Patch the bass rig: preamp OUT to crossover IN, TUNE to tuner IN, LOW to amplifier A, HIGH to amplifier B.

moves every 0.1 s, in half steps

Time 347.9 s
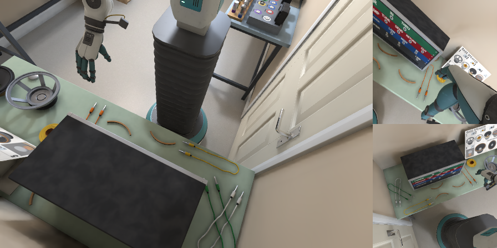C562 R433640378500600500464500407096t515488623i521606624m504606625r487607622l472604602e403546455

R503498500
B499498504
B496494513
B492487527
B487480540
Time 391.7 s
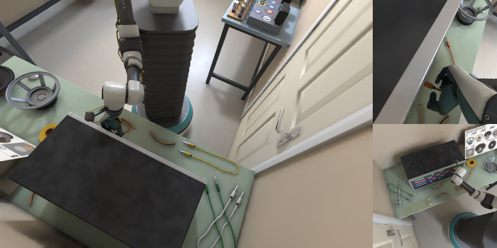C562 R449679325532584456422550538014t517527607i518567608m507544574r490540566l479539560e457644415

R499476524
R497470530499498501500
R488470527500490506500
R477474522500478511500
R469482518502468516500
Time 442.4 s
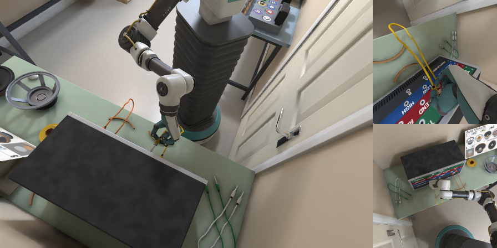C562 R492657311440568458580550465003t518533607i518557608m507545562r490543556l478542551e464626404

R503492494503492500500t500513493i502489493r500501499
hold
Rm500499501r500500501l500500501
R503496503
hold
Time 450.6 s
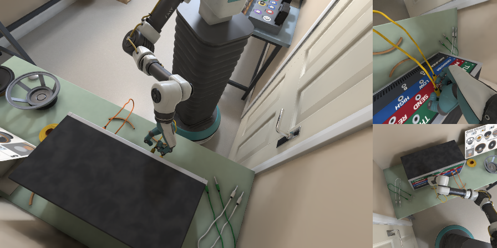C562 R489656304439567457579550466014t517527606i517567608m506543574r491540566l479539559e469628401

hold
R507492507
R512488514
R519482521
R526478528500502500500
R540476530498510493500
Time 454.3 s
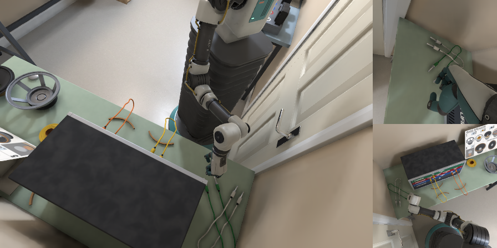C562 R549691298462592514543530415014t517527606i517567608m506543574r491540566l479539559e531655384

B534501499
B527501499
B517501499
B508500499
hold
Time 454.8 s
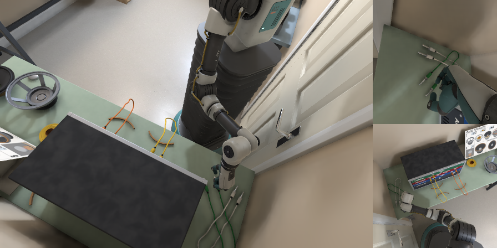C562 R554691287462592514542530415014t517527606i517567608m506543574r491540566l479539559e537655374

hold
hold
hold
hold
hold
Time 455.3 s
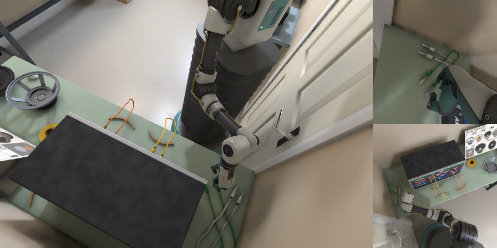C562 R554691288462592514542530415014t517527606i517567608m506543574r491540566l479539559e537655374

hold
hold
R499496501500508500500t500503500i500497500
R499494499500518500500t501504499i501496499m500500499r499500499
R497492494501532501500t500502500i500498500m500501500r499500500
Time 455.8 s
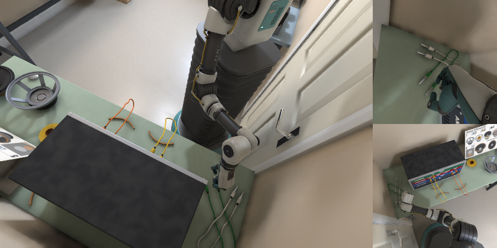C562 R554691288463592516538530413011t517529606i517565608m506543574r490540566l479539559e537655374

R497492492501540501500t501505498i501495498m500500499r500500499l500500499
R497492492501544501500t500499500i500500501m500500501r500500501l500500501
R497494492499544501500t500503499i501495499m500500499r500500499l500500499
R497492492499544501500t500498501i500502501m500500501r500500501l500500501
R497492494499546501500
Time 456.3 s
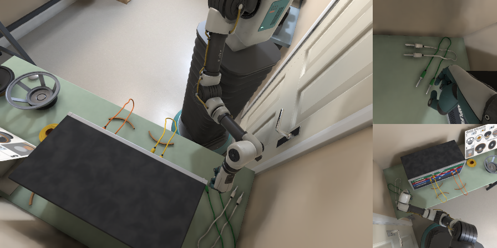C562 R553690286469591527510531405006t518531605i518562607m506543573r490540565l479539559e542653370

R498492496499544501500t500498501i499503501
R500496497496544502500
R500496500494544503500
R500498503494544503500
R500498506496544504500
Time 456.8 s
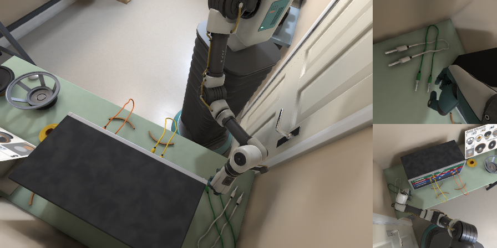C562 R553689285479592534475528407009t518530606i518564608m506543574r490540566l478539560e547652367

R500500506496544504500
R499502507494544506500
R497504506492544506500
R497508506492544506500
R496512504493544507500
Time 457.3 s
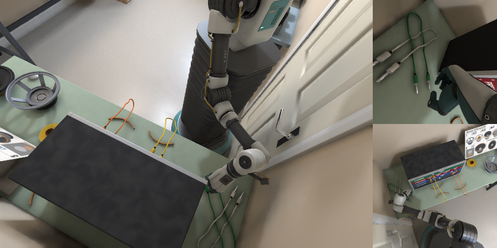C562 R553691286489593535440522423009t518530606i518564608m506543574r490540566l478539560e550650365

R493518502493544510500
R490518496493542513500
R487518488493540516500
R484514482495538520500
R480508478496532521500
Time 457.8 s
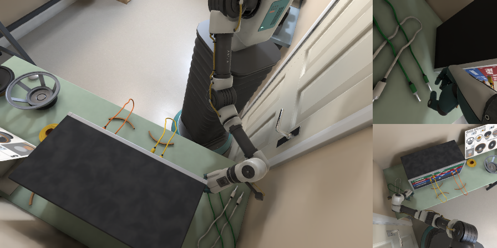C562 R551695284491594534418512444009t518530606i518564608m506543574r490540566l478539560e555646359

R481502479498526520500
R484496482499518516500
R487494488499512510500
R494494494499506507500
R497496500
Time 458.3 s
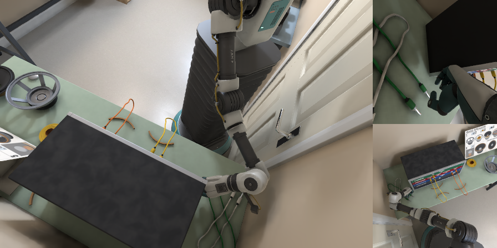C562 R546696280485593535409500460009t518530606i518564608m506543574r490540566l478539560e559640352

hold
hold
R501508499
R504520496500502497500
R504532496
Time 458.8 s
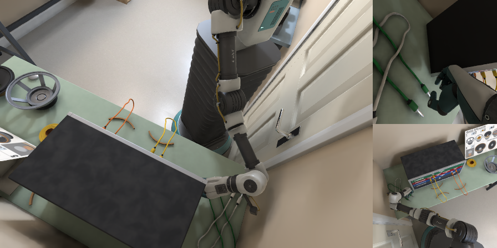C562 R547699279485593535408500460009t518530606i518564608m506543574r490540566l478539560e559639350

R503536497
R503534500
R501528501
R500522503
R500514503
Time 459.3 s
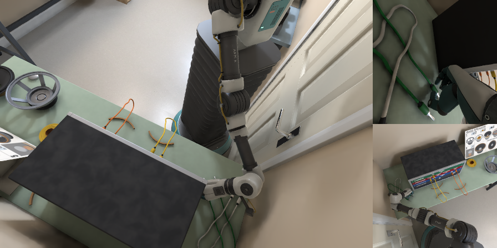C562 R547707278486593535408501461009t518530606i518564608m506543574r490540566l478539560e562636347

R500508503
hold
hold
R500498503500502500500t500505500i501495500
hold
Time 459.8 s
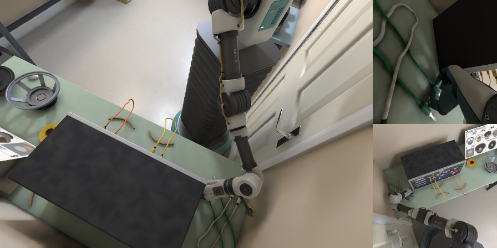C562 R547707278486593535408500461006t518532606i518562608m506543574r490540566l478539560e562635347

hold
Rt500501500i500495500
Rt500499499i500498499
Rt501504497i501495497m500500498r500500497l501501498
Rt501509495i502492495m500500497
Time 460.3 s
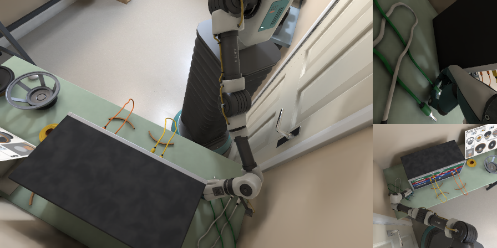C562 R547708278486593535408500462002t518534605i519559606m507543573r490540565l479539559e562634346

Rt501508496i501493497m500500497r500500497l501500497
R503494503t500505498i500495499m500500497r500500497l501500497
R503490503t500503499i500496500m500500497r500500497
R500482503i501496499m500500497r500500497l500500498
R500472503m500500497r500500497l500500498
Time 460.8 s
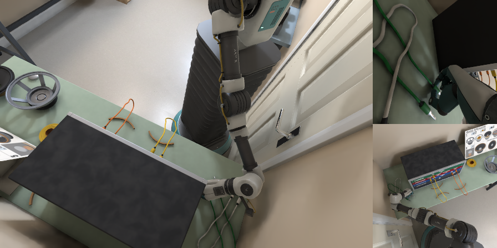C562 R547706278486593535408501461002t518534606i519558608m507543568r490540561l479540555e562635347

R499464501t500505498i501495498m500500497l500500498
R500462503m500500497r500501497l500501498
R500464503
R500476503m500500497l500501498
hold
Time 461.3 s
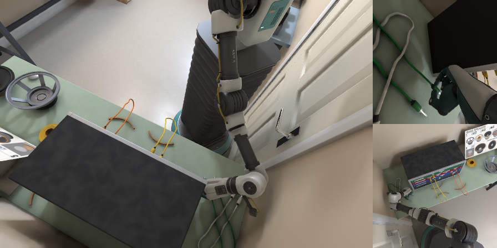C562 R547700278486593535408501462002t517534606i519558608m507543565r490541558l479541552e560638349

Rt501505498m500501498r499501499
hold
hold
R508500527492502503500t501509496i501492496r500502499l500501500
R511500552485504507500t502512494i502489494
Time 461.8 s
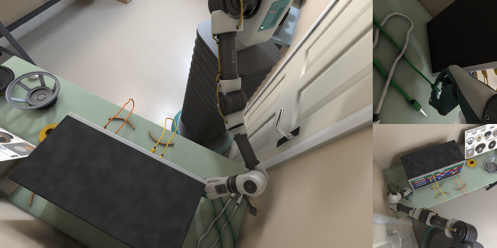C562 R547700280485593532407499462002t517534606i518558608m507544563r490542556l478541551e560639350

R503490572476506508500t502513493i502488493
R488470574469508506500t502512494m500501500
R471446566468508502500t502515492i503486492
R456422546467504497500t502518490i503484490
R446398526467498494500t503521487i504481487
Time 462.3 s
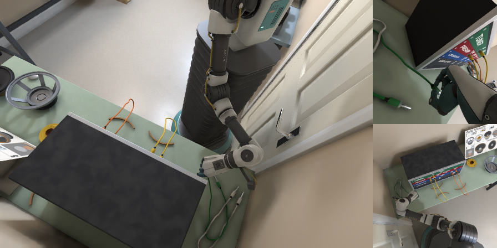C562 R542690293484598510406488468002t518534606i519558608m507545563r490543556l478542551e551654372

R448384508469492492500t504523485i505479485l500500499
R459374500470484494500t503524484i504478483
R474370495473478494500
R487370493474472498500
R497368492476468502500
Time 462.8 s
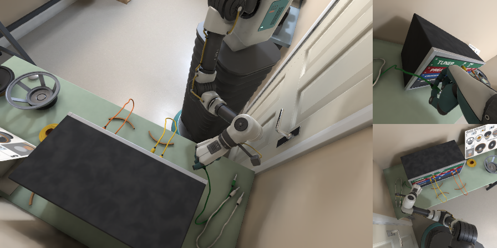C562 R534661292490598485411484457001t518535606i519558608m507545563r490543556l478542551e537655376

R505370489478468506500
R512370487478468509500
R518372484479468510500
R524372481481468515500
R525372480479470519500
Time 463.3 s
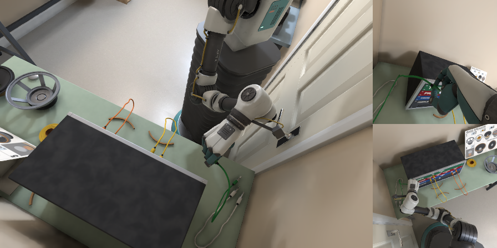C562 R537632287488593466427468439001t518536606i519558608m507545563r490543556l478542551e537653369

R528372479481474523500
R526374481484478526500
R528374482487480529500
R527372487487482531500
R525372491488484536500
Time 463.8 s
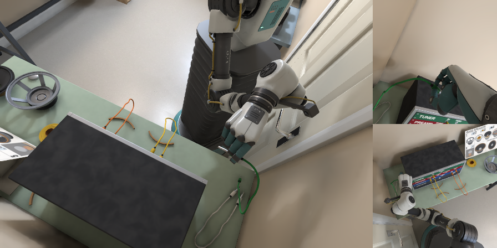C562 R543602282475584452448447433001t518536606i519558608m507545563r490543556l478542551e552645357

R524372495491486538500
R525374499494488541500
R524378506497488541500
R522392512501488542500
R515414514504490537500
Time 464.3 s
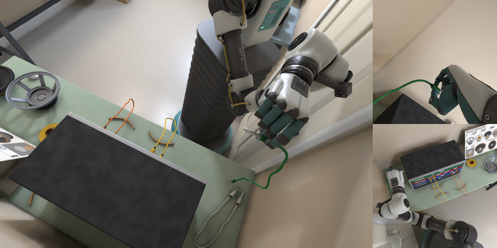C562 R547577282456573447472433431001t518536606i519558608m507545563r490543556l478542551e571632347

R509450511502494524500
R502480507t504523485
hold
hold
hold
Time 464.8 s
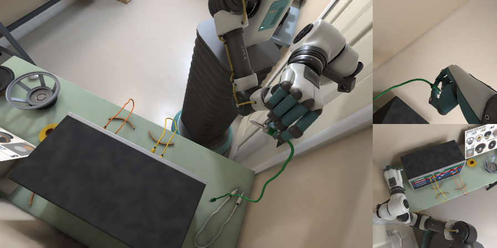C562 R547571283450569447481432429001t518535606i519558608m507545563r490543556l478542551e574628346

hold
hold
R503496506
R503498506
hold
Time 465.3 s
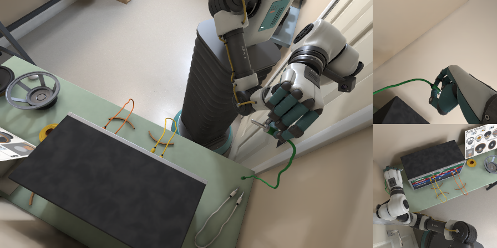C562 R548571283450569447481432429001t518535606i519558608m507545563r490543556l478542551e575628346

hold
hold
hold
hold
hold
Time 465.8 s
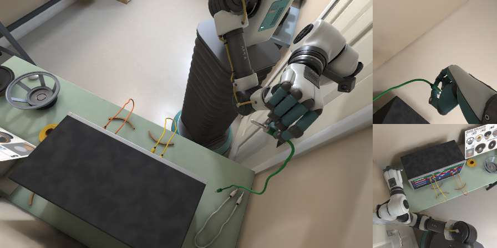C562 R548571283450569447481432429001t518535606i519558608m507545563r490543556l478542551e575628346

hold
hold
hold
hold
hold
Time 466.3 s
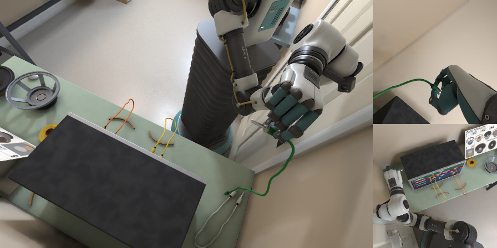C562 R548571283450569447481432429001t518535606i519558608m507545563r490543556l478542551e575628346

hold
hold
hold
hold
hold
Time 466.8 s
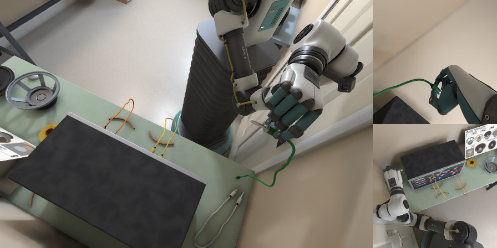C562 R548571283450569447481432429001t518535606i519558608m507545563r490543556l478542551e575628346

hold
hold
hold
hold
hold
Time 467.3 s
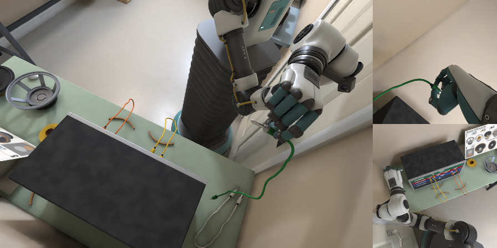C562 R548571283450569447481432429001t518535606i519558608m507545563r490543556l478542551e575628346

hold
hold
hold
hold
hold
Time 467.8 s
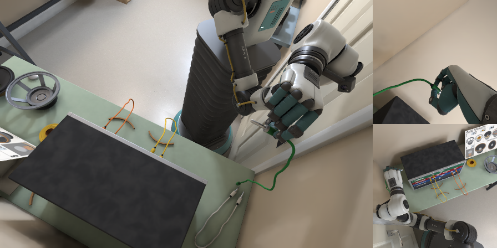C562 R548571283450569447481432429001t518535606i519558608m507545563r490543556l478542551e575628346

hold
hold
Rt503522486i505478482
hold
hold
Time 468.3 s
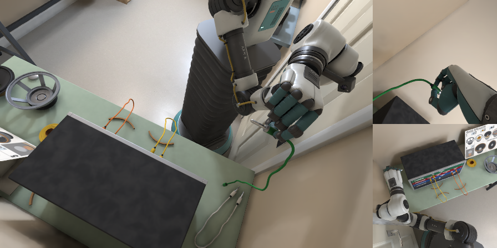C562 R548571283450569447481432429001t518535606i519557608m507545563r490543556l478542551e575628346

hold
hold
hold
hold
hold
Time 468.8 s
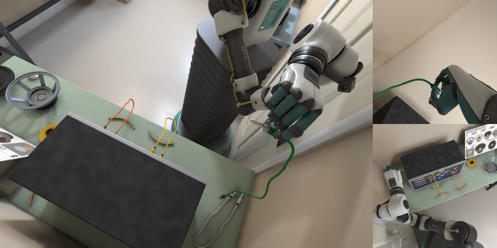C562 R548571283450569447481432429001t518535606i519557608m507545563r490543556l478542551e575628346

hold
hold
hold
hold
hold
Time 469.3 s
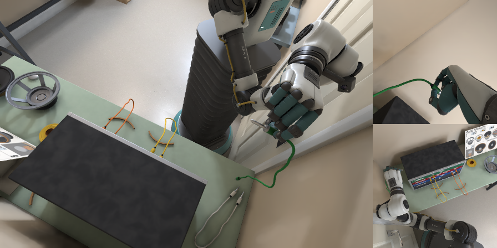C562 R548571283450569447481432429001t518535606i519557608m507545563r490543556l478542551e575628346

hold
hold
hold
hold
hold
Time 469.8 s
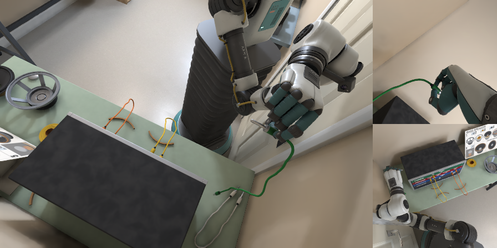C562 R548571283450569447481432429001t518535606i519557608m507545563r490543556l478542551e575628346

hold
hold
hold
hold
hold
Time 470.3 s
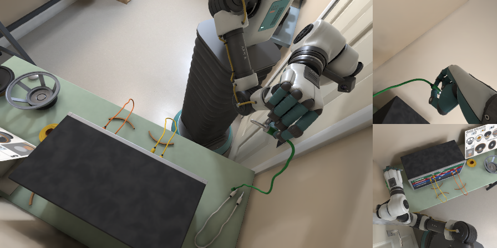C562 R548571283450569447481432429001t518535606i519557608m507545563r490543556l478542551e575628346

hold
hold
hold
hold
hold
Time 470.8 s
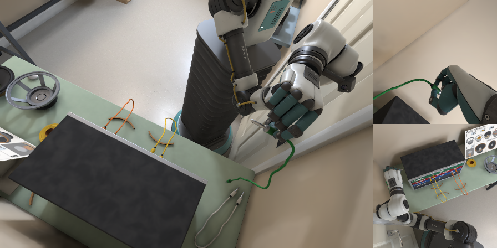C562 R548571283450569447481432429001t518535606i519557608m507545563r490543556l478542551e575628346

hold
hold
hold
hold
hold
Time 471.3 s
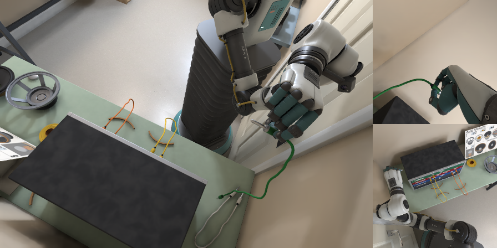C562 R548571283450569447481432429001t518535606i519557608m507545563r490543556l478542551e575628346

hold
hold
hold
hold
hold
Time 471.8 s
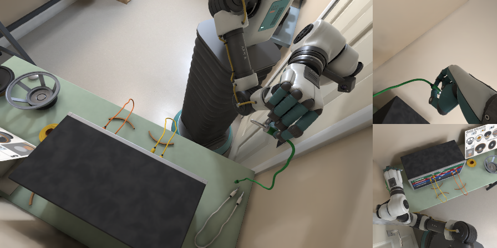C562 R548571283450569447481432429001t518535606i519557608m507545563r490543556l478542551e575628346

hold
hold
hold
hold
hold
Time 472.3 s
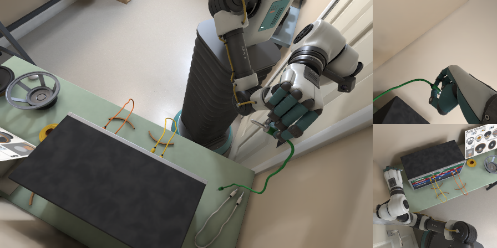C562 R548571283450569447481432429001t518535606i519557608m507545563r490543556l478542551e575628346

hold
hold
hold
Rt503522487i506478481
hold
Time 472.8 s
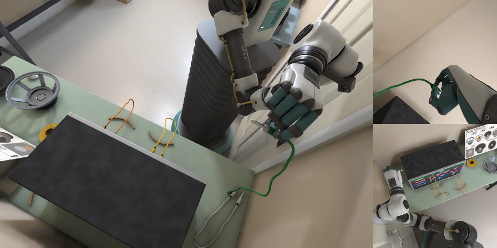C562 R548571283450569447481432429001t518535606i518557608m507545563r490543556l478542551e575628346

hold
hold
hold
hold
hold
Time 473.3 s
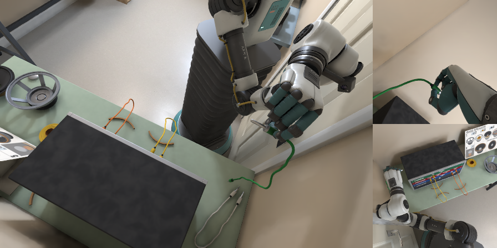C562 R548571283450569447481432429001t518535606i518557608m507545563r490543556l478542551e575628346

hold
hold
hold
hold
hold
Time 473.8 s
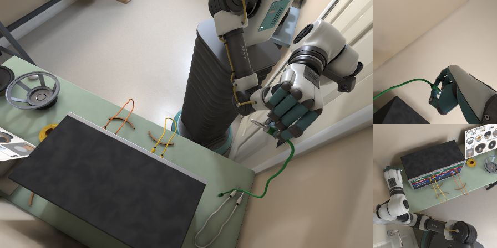C562 R548571283450569447481432429001t518535606i518557608m507545563r490543556l478542551e575628346

hold
hold
hold
hold
hold
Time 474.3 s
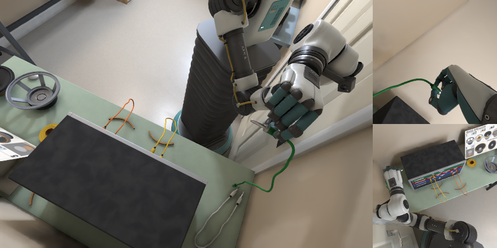C562 R548571283450569447481432429001t518535606i518557608m507545563r490543556l478542551e575628346

hold
hold
hold
hold
hold
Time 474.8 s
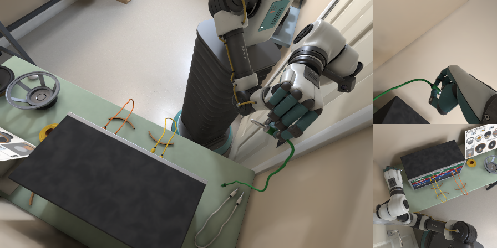C562 R548571283450569447481432429001t518535606i518557608m507545563r490543556l478542551e575628346

hold
hold
hold
hold
hold
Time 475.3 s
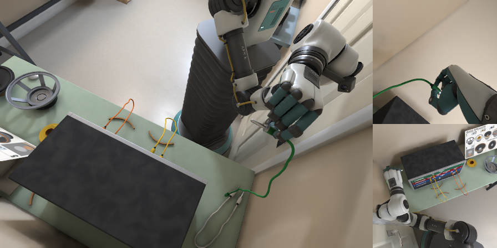C562 R548571283450569447481432429001t518535606i518557608m507545563r490543556l478542551e575628346

hold
hold
hold
hold
hold
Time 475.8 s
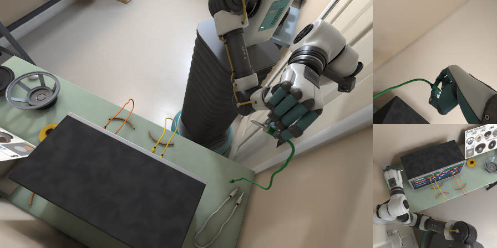C562 R548571283450569447481432429001t518535606i518557608m507545563r490543556l478542551e575628346

hold
hold
hold
hold
hold
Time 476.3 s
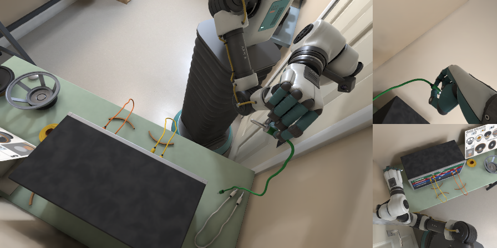C562 R548571283450569447481432429001t518535606i518557608m507545563r490543556l478542551e575628346

hold
hold
hold
hold
hold
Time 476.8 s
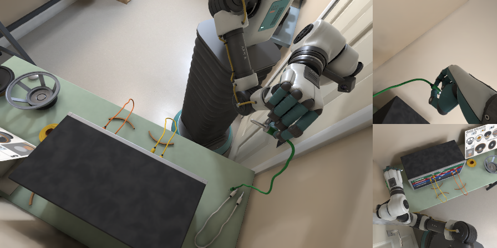C562 R548571283450569447481432429001t518535606i518557608m507545563r490543556l478542551e575628346

hold
hold
hold
hold
hold
